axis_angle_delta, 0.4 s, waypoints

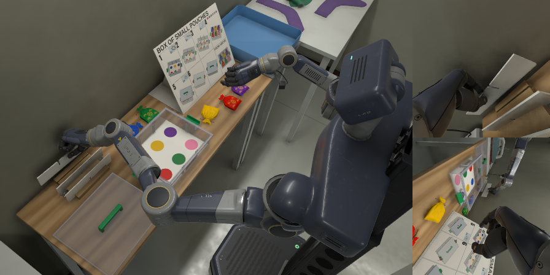R 500 -259 193, 82 -7 -58, 8 100 0, 25, tips 15 19 124, 15 74 125, 6 44 74, -10 40 66, -22 39 60. L 774 307 103, 23 50 -83, -96 -2 -28, 0, tips 15 -40 124, 16 -53 125, 6 -44 68, -10 -40 59, -21 -40 54. Base. Camera 97 636 1086, 28 -54 -79, -83 -55 9

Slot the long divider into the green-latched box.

right position: 0.0 0.0 0.0; gripper: 2.4; thumb: 0.0 0.0 0.0; index: 0.0 0.0 0.0; middle: 0.0 0.0 0.0; ring: 0.0 0.0 0.0; little: 0.0 0.0 0.0
left position: -5.4 -6.4 3.3; rotation: -0.40 0.91 0.13 2.6; thumb: 0.2 -1.0 -0.3; index: 0.2 0.9 -0.3; middle: 0.0 0.0 -0.4; ring: 0.0 -0.1 -0.2; little: 0.0 -0.1 -0.2
base: 0.0 0.0 0.0
